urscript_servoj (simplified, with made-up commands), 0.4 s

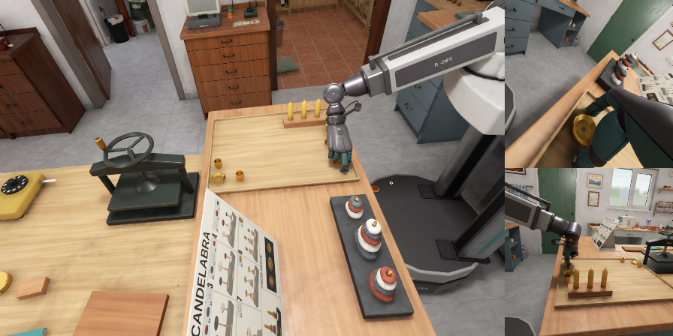R joints -10 70 26 38 -77 -107, 474 184 820, 0 0 -100, -26 97 0, 68, tips 15 6 122, 24 89 123, 6 89 123, -9 31 78, -18 32 70. Torso joints 697. Base. Camera 612 905 1532, 17 -67 -72, -98 -15 -9
servoj([-0.1681, 1.2130, 0.026, 0.6629, -1.3408, -1.8604])
rq_move(68)
set_thumb([0.015, 0.006, 0.122])
set_index([0.024, 0.089, 0.123])
set_middle([0.006, 0.089, 0.123])
set_ring([-0.009, 0.031, 0.078])
set_little([-0.018, 0.032, 0.070])
set_torso([0.697])
set_base([0.000, 0.000, 0.0000])

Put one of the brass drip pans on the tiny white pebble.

servoj([-0.1719, 1.2125, 0.027, 0.6642, -1.3384, -1.8579])
rq_move(72)
set_little([-0.017, 0.032, 0.070])
set_base([0.000, 0.000, -0.0001])
